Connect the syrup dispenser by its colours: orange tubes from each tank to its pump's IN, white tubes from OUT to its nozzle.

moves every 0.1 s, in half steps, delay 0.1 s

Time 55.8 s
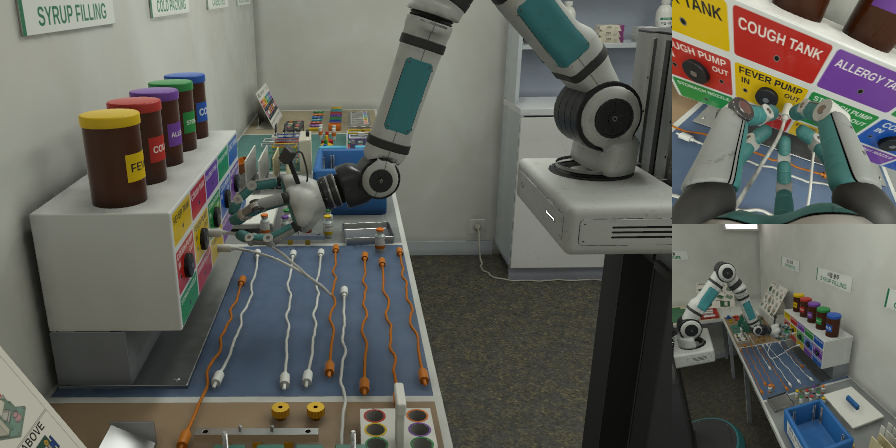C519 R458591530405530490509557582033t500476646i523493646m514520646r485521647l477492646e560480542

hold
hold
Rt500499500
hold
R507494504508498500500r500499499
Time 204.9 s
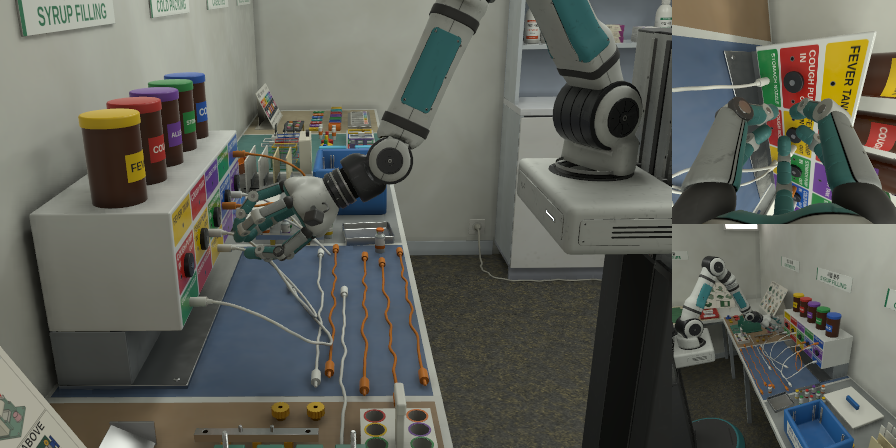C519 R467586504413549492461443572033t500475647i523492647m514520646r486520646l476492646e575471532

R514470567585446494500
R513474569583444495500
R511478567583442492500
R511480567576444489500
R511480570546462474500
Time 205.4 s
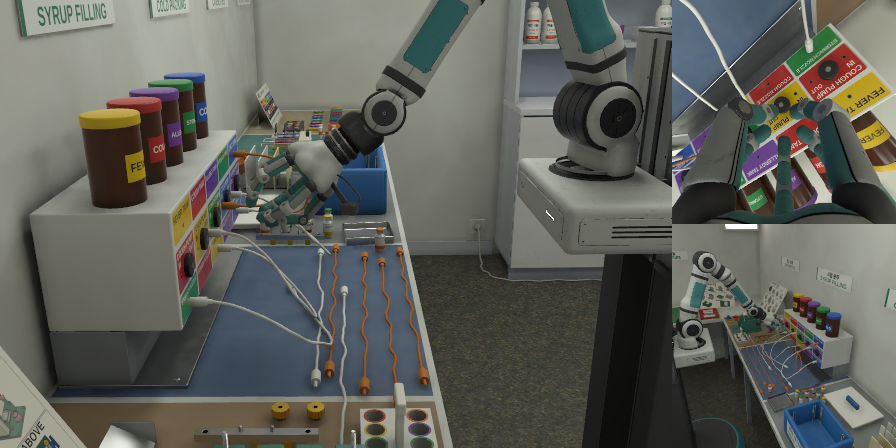C519 R470580522423563491439422487033t500475647i523492647m514520646r486520646l476492646e586465542

R510480575520482461500
R507478575518478460500
R509482576528464464500
R510488575541442473500
R511496573552426482500
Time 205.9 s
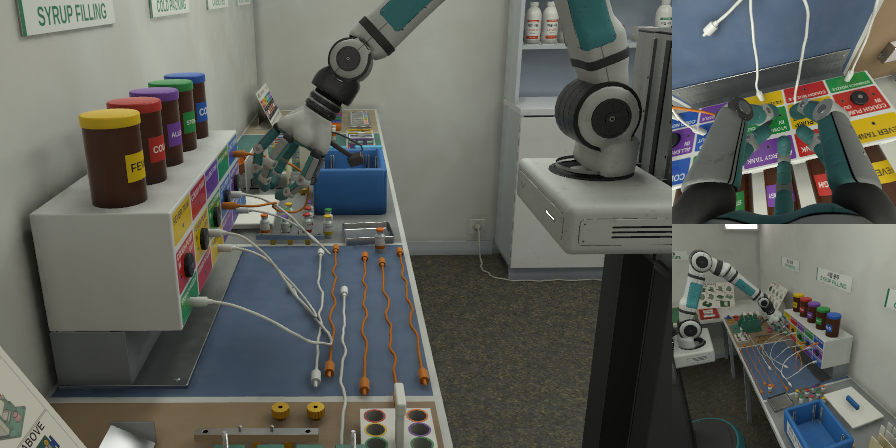C519 R473576542450586492429454446033t500475647i523492647m514520646r486520646l476492646e589464548

R511504570552416485500
R511514567550414481500
R510530563546412477500
R506546555540410474500
R503560544534410469500
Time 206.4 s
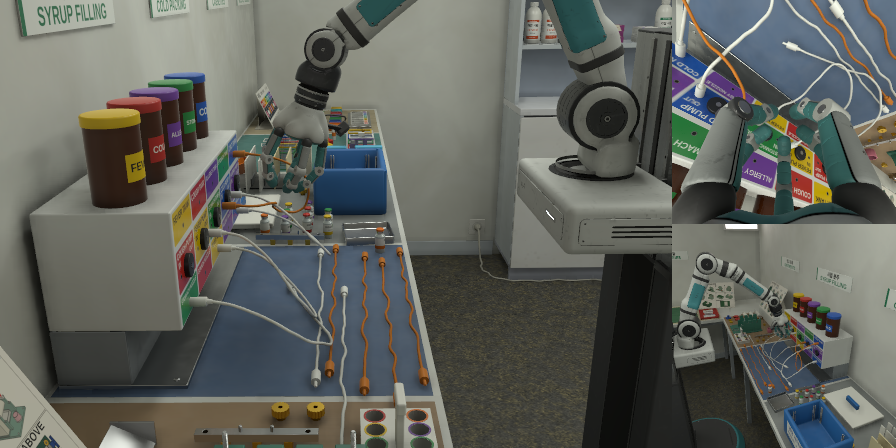C519 R476583559472596499493497400033t500475647i523492647m514520646r486520646l476492646e579468552

R503572532527414468500
R504592520516440471500
R503604511506468476500
R502590504502486483500
R501564501501496490500
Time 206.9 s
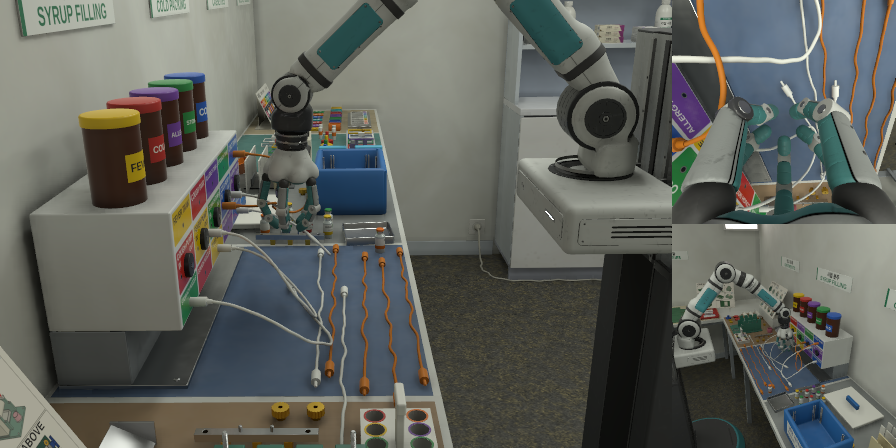C519 R477607564497600503541504409033t500475647i523492647m514520646r486520646l476492646e559481554

R503530500
R501508501500502500500
hold
hold
hold
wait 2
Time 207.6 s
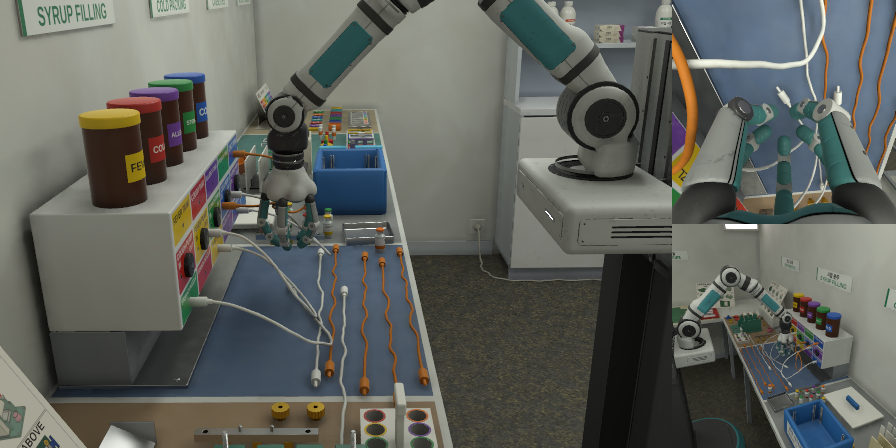C519 R477612564499600503540504409033t500475647i523492647m514520646r486520646l476492646e556483554

R503528500500502500500
R500560500500504500500
R500574500500506500500
R500568500500506500500
R501560501499504501500
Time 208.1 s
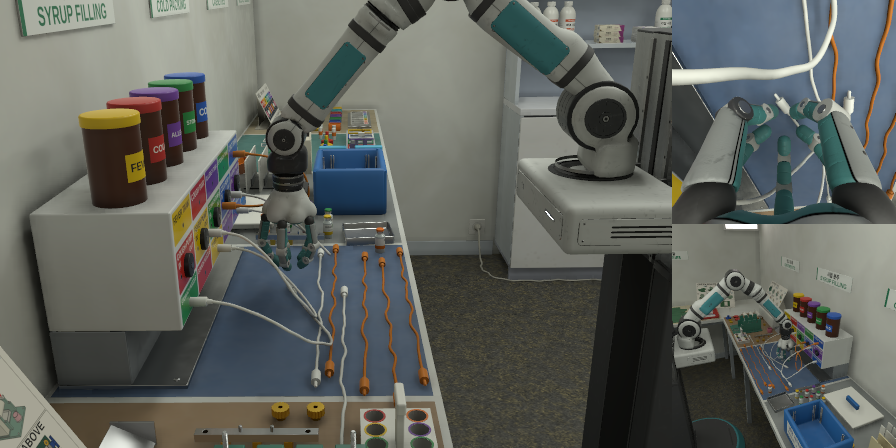C519 R477626564499600503537503407033t500475647i523492647m514520646r486520646l476492646e549490555

R500554503499502501500
R502540504
R501524501
R503512500
R503506500i498501500m500499500r500499500l501500500
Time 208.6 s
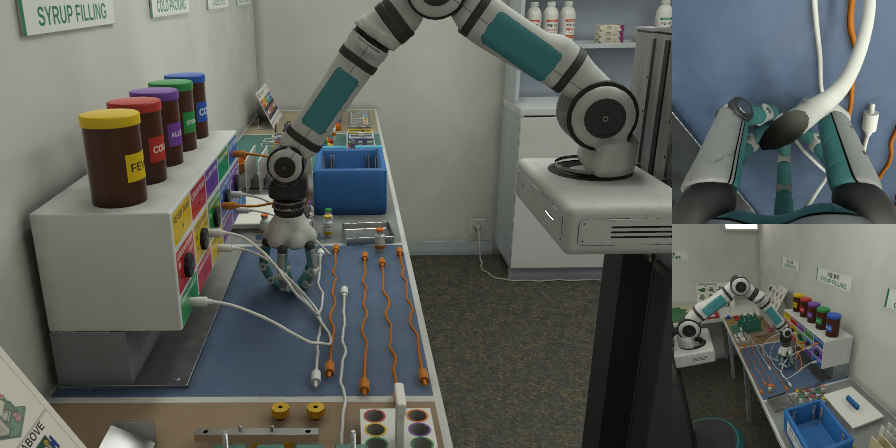C519 R477636564499600503536503407033t500475647i523492647m514520646r486520646l476492646e544496556

R501504501i499500500r499500500l500501500
Rt500503499i496501498m498497499r502497499l503501499
hold
R503500503503500500500
R504496501514500505500
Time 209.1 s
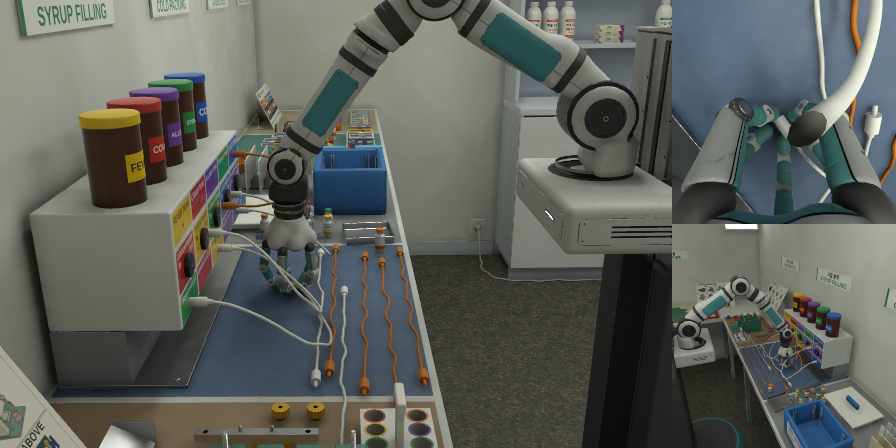C519 R476636565499600504536504407028t500478646i520493645m513518646r487518645l479493645e544496556

R504490496527500512500
R504486493534500513500l501500500
R504488493536500514500t500501500
R504490493536500514500
R503488494536500514500i499501500m499499500
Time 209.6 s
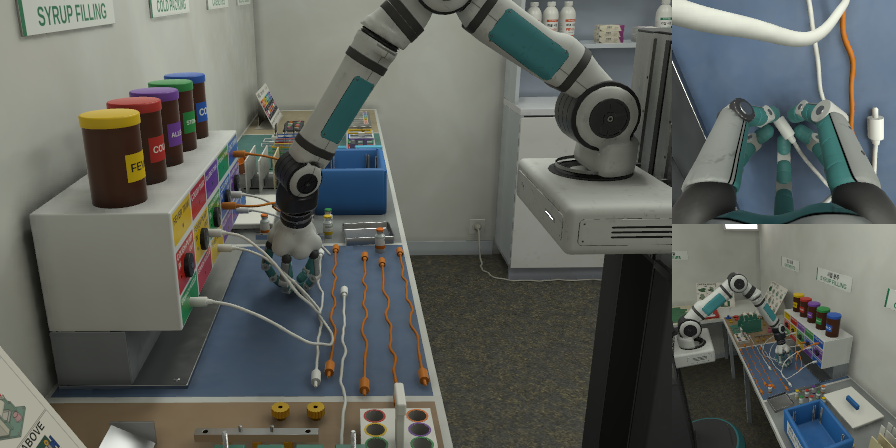C519 R477634564489595530534532412027t500478646i520493645m512517646r487517645l480493645e546494548

R503490494536500514500r501499500l501501500
R505492494536500514500
R505494494537500516500t500501500i499500500m499498499
R504494493536500517500
R504494493535500516500
